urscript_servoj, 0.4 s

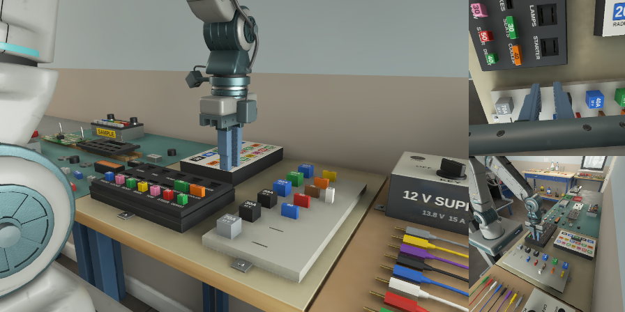R joints 3 10 7 123 -1 47 95, 442 28 98, 0 0 -100, 100 1 0, 18. Torso joints 475. Base. Camera -12 -294 275, 79 54 -29, 57 -82 0
servoj([0.0444, 0.1737, 0.1249, 2.1531, -0.0248, 0.8148, 1.6590])
rq_move(214)
set_torso([0.475])
set_base([0.000, 0.000, 0.0000])

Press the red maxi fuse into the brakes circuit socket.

servoj([0.1766, 0.3037, 0.0497, 2.0145, -0.0274, 0.8212, 1.4528])
set_base([0.000, 0.000, 0.0002])
